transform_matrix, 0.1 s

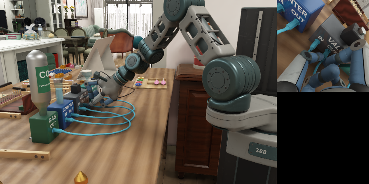R 46 -643 38, 15 -72 -68, -98 -20 0, 3, tips 0 -10 158, 21 0 125, 0 12 158, 24 0 98. Base. Camera 850 -118 380, -89 -35 -29, -37 93 0
matrix: 0.129 -0.981 0.146 0.046 -0.668 -0.195 -0.718 -0.643 0.733 -0.005 -0.680 0.038; gripper: 0.003; thumb: 0.000 -0.010 0.158; index: 0.021 0.000 0.125; middle: 0.000 0.012 0.158; ring: 0.024 0.000 0.098
base: 0.000 0.000 0.000

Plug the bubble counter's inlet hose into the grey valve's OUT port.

matrix: 0.134 -0.980 0.148 0.048 -0.659 -0.199 -0.725 -0.651 0.740 -0.001 -0.673 0.038; gripper: 0.000; thumb: 0.000 -0.005 0.156; middle: 0.000 0.002 0.154
